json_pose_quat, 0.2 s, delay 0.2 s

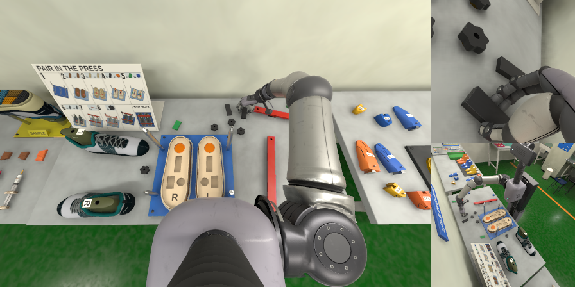R 576 -152 814, 0 0 -100, 23 97 0, 24, tips 13 19 105, 20 55 106, 5 56 105, -8 34 55. Base. Head 0 66. Camera 111 -1 1443, 41 0 -91, 0 -100 0
{"arm": {"position": [0.576, -0.152, 0.814], "rotation": [0.000, 0.114, 0.993, 0.002], "gripper": 0.024, "thumb": [0.013, 0.019, 0.105], "index": [0.020, 0.055, 0.106], "middle": [0.005, 0.056, 0.105], "ring": [-0.008, 0.034, 0.055]}, "base": [0.000, 0.000, 0.000], "head": [0.000, 1.151]}

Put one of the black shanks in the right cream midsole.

{"arm": {"position": [0.576, -0.152, 0.829], "gripper": 0.007, "thumb": [0.014, 0.031, 0.102], "index": [0.019, 0.050, 0.104], "middle": [0.005, 0.052, 0.103], "ring": [-0.008, 0.034, 0.052]}, "head": [0.002, 1.150]}
